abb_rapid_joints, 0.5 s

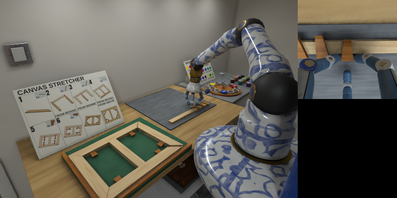R joints 57 62 37 81 -43 50 -65, 517 -307 832, 2 0 -100, 53 85 1, 34, tips 0 -26 147, 22 12 147, -22 13 147. Torso joints 571. Base. Camera -52 533 1325, 69 -59 -42, -66 -75 -2
MoveAbsJ [57.2,61.9,37.3,81.4,-42.8,50.0,-65.4], vmax, fine, tool0;
g_MoveTo 34.4;
Set_thumb [0.0,-25.7,146.9];
Set_index [21.5,12.3,146.9];
Set_middle [-21.7,12.5,146.6];
Set_torso [571.2];
Set_base [0.0,0.0,0.0];

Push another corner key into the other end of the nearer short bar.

MoveAbsJ [57.1,62.1,37.2,81.4,-42.9,49.9,-65.3], vmax, fine, tool0;
g_MoveTo 21.6;
Set_thumb [0.0,-19.1,146.8];
Set_index [16.5,9.3,146.9];
Set_middle [-17.4,10.4,146.6];
Set_base [0.1,0.0,0.0];
